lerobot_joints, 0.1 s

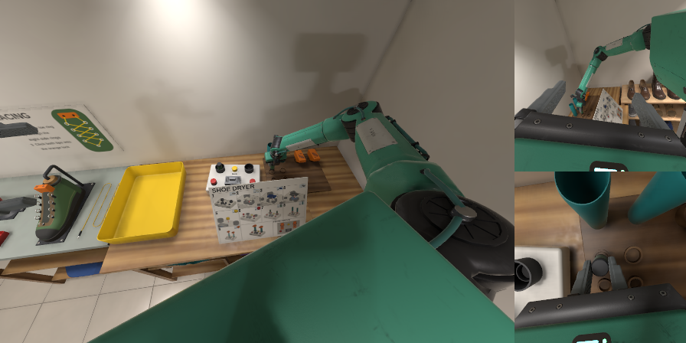R joints 74 44 -121 71 -109 37 62, 663 -415 89, 28 -8 -96, -28 -96 0, 26. L joints 32 43 2 122 131 -78 125, 430 203 662, -10 -99 -11, -92 13 -37, 110. Torso joints 854. Base. Head -27 52. Camera 122 -34 858, 55 -28 -79, -46 -89 0
{"right_j1.pos": 74.4, "right_j2.pos": 43.8, "right_j3.pos": -121.1, "right_j4.pos": 71.3, "right_j5.pos": -108.9, "right_j6.pos": 36.6, "right_j7.pos": 61.7, "right_grip.pos": 24, "left_j1.pos": 32.3, "left_j2.pos": 43.0, "left_j3.pos": 1.6, "left_j4.pos": 121.6, "left_j5.pos": 130.5, "left_j6.pos": -78.4, "left_j7.pos": 124.7, "left_grip.pos": 100, "t1.pos": 854.0, "forward.pos": 0.0, "left.pos": 0.0, "turn_left.pos": 0.0, "pan.pos": -27.1, "tilt.pos": 52.0}

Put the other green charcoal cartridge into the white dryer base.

{"right_j1.pos": 74.4, "right_j2.pos": 43.8, "right_j3.pos": -121.1, "right_j4.pos": 71.3, "right_j5.pos": -108.9, "right_j6.pos": 36.7, "right_j7.pos": 61.7, "right_grip.pos": 21, "left_j1.pos": 32.3, "left_j2.pos": 43.0, "left_j3.pos": 1.6, "left_j4.pos": 121.6, "left_j5.pos": 130.5, "left_j6.pos": -78.4, "left_j7.pos": 124.7, "left_grip.pos": 100, "t1.pos": 854.0, "forward.pos": 0.1, "left.pos": 0.1, "turn_left.pos": 0.0, "pan.pos": -27.1, "tilt.pos": 52.0}
